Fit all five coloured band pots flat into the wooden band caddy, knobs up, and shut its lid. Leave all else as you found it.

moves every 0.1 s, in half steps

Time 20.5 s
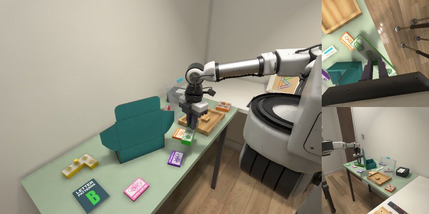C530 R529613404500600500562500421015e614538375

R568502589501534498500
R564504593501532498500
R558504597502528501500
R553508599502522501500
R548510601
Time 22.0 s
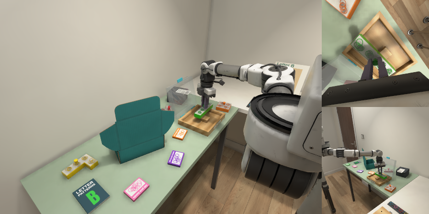C530 R558630474500600500536500407015e596559393

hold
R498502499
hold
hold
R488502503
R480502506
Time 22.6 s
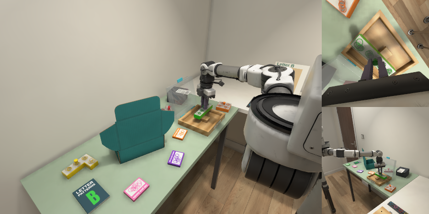C530 R557631474500600500536500407015e595559393

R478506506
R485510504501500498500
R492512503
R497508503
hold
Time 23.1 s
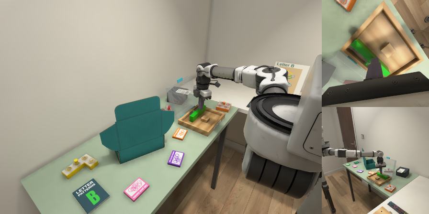C530 R553633476501600500536500407000e592561395

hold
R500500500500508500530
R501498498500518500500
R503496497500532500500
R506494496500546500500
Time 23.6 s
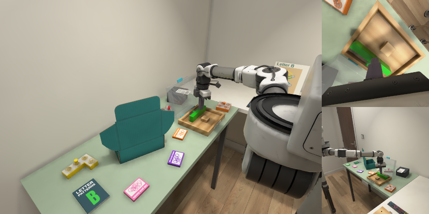C530 R553633475501600500523500403002e593560394

R504494495501552503500
R504494495501556503500
R504494495500558500500
R503494497500556500500
R503496497500556500500
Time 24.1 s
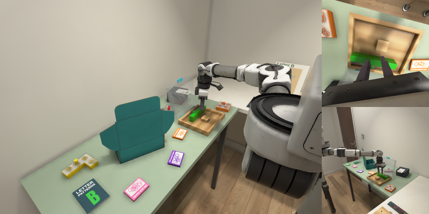C530 R554631474500600500472500404030e594558394

R503498499500558500500
R501500498502558501500
R500500500502556501500
R500500500500556500500
R500500500500556500500
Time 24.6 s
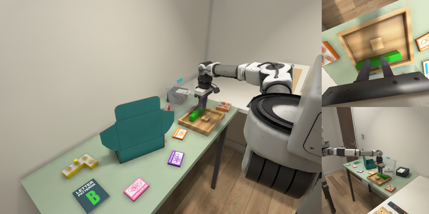C530 R555631474500600500426500432030e594557393

R500500500500556500500
R500500500502558501500
R497500501502558501500
R497500503500556500500
R493500506500556500500
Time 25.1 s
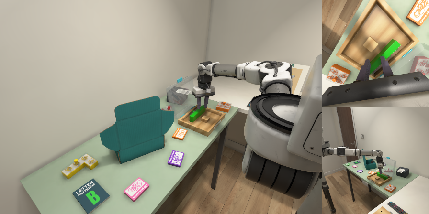C530 R554631474500600500402500480030e593556394

R492500508500556500500
R492500508502556501500
R493500506502558501500
R491500505500558500500
R491500507500556500500
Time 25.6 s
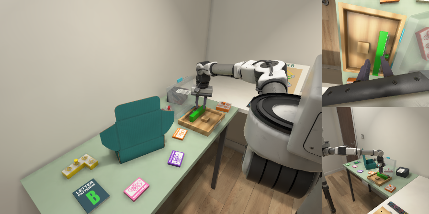C530 R552631476500600500406500533030e590555395

R492500508500556500500
R493500506502558501500
R493500506502558501500
R492500508500556500500
R492500508500556500500
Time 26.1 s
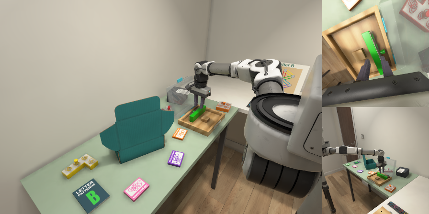C530 R550631478500600500436500577030e587555397

R491502507502556501500
R492502508503556499500
R492502508502556496500
R493502506502558496500
R493504506501558498500
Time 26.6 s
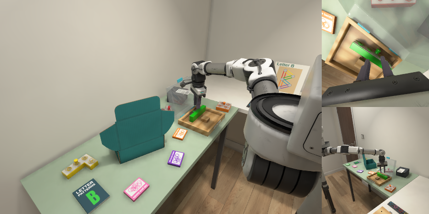C530 R548632480502600501485500599030e583554398

R493504506501556498500
R493504506499556497500
R492502508499556497500
R493504506499556497500
R493504506500554496500
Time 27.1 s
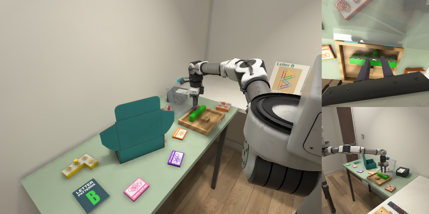C530 R546632481504600498537500593030e576556400

R493504506500550496500
R494506504501538498500
R497506503500524500500
hold
R498502499500502500500
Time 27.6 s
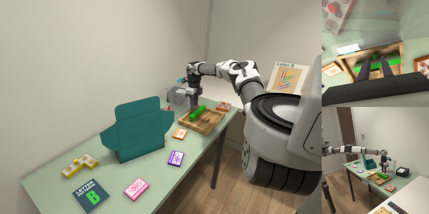C530 R545634482505600496563500577030e572557401

R500504500
hold
hold
hold
R498508499
R498516499
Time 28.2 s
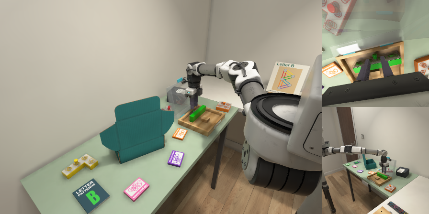C530 R545635482505600496563500577030e572558401

R497524501
R499526502
R500526500
R501526498
R500522500
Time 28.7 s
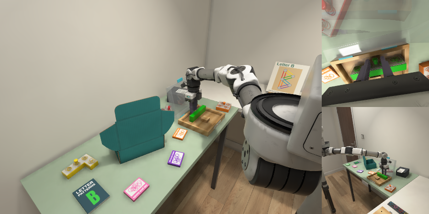C530 R544642482505600496563500577030e571562402

R500516500
R500508500
R500504500
R500502500500500500496
hold
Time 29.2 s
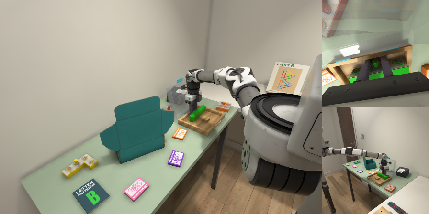C530 R544644482505600496563500577030e571563402

hold
hold
R500500500500500500496
hold
R500500500500500500496
